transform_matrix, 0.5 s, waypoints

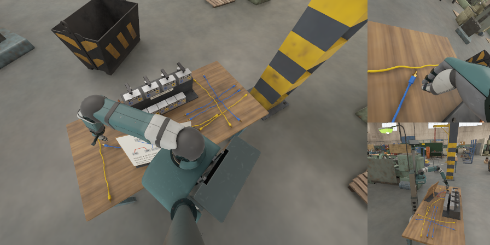R 629 211 880, -22 -4 -97, 94 27 -22, 0, tips 15 40 124, 21 52 126, 4 51 125. Base. Head -51 63. Camera -21 124 1811, 28 -35 -89, -78 -62 0
matrix: -0.276 0.935 -0.221 0.629 0.961 0.274 -0.043 0.211 0.021 -0.224 -0.974 0.880; gripper: 0.000; thumb: 0.015 0.040 0.124; index: 0.021 0.052 0.126; middle: 0.004 0.051 0.125
base: 0.000 0.000 0.000
head: -0.897 1.100

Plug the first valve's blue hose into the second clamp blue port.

matrix: -0.300 0.928 -0.223 0.620 0.954 0.296 -0.049 0.224 0.021 -0.227 -0.974 0.840; thumb: 0.015 0.046 0.123; index: 0.021 0.047 0.124; middle: 0.004 0.049 0.124
head: -0.896 1.100
